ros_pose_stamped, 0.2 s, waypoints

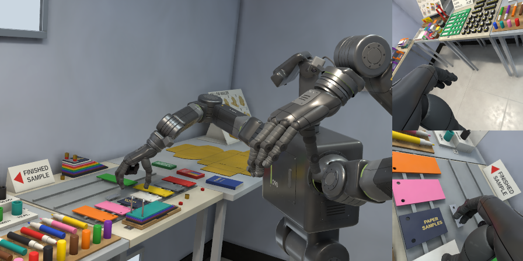R 459 -308 59, 0 0 -100, 99 -11 0, 61, tips 15 9 124, 24 85 125, 6 85 125, -10 40 66, -21 39 60. L 381 494 354, 0 0 -100, -100 0 0, 96, tips 15 12 123, 21 -106 124, 4 -106 125, -13 -107 122, -28 -104 102. Base. Camera 788 1195 556, -32 -93 -19, -95 31 10
right_pose: {position: {x: 0.4592, y: -0.3082, z: 0.0595}, orientation: {x: -0.744, y: -0.668, z: 0.001, w: 0.001}}
right_gripper: {position: 0.0613}
right_thumb: {thumb_x: 0.0147, thumb_y: 0.0087, thumb_z: 0.1242}
right_index: {index_x: 0.0237, index_y: 0.0850, index_z: 0.1253}
right_middle: {middle_x: 0.0060, middle_y: 0.0851, middle_z: 0.1254}
right_ring: {ring_x: -0.0100, ring_y: 0.0401, ring_z: 0.0663}
right_little: {little_x: -0.0210, little_y: 0.0392, little_z: 0.0596}
left_pose: {position: {x: 0.3806, y: 0.4938, z: 0.3544}, orientation: {x: 0.707, y: -0.707, z: 0.001, w: 0.001}}
left_gripper: {position: 0.0960}
left_thumb: {thumb_x: 0.0150, thumb_y: 0.0120, thumb_z: 0.1231}
left_index: {index_x: 0.0211, index_y: -0.1056, index_z: 0.1242}
left_middle: {middle_x: 0.0040, middle_y: -0.1062, middle_z: 0.1253}
left_ring: {ring_x: -0.0126, ring_y: -0.1069, ring_z: 0.1215}
left_little: {little_x: -0.0282, little_y: -0.1044, little_z: 0.1022}
base: {forward: 0.0000, left: 0.0000, turn_left: 0.000}

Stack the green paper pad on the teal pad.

right_pose: {position: {x: 0.4618, y: -0.3428, z: 0.0569}, orientation: {x: -0.677, y: -0.736, z: 0.001, w: 0.000}}
right_thumb: {thumb_x: 0.0148, thumb_y: 0.0084, thumb_z: 0.1242}
right_index: {index_x: 0.0238, index_y: 0.0847, index_z: 0.1252}
right_middle: {middle_x: 0.0060, middle_y: 0.0853, middle_z: 0.1254}
right_ring: {ring_x: -0.0100, ring_y: 0.0402, ring_z: 0.0664}
right_little: {little_x: -0.0211, little_y: 0.0394, little_z: 0.0594}
left_pose: {position: {x: 0.3808, y: 0.4938, z: 0.3543}, orientation: {x: 0.707, y: -0.707, z: 0.000, w: 0.001}}
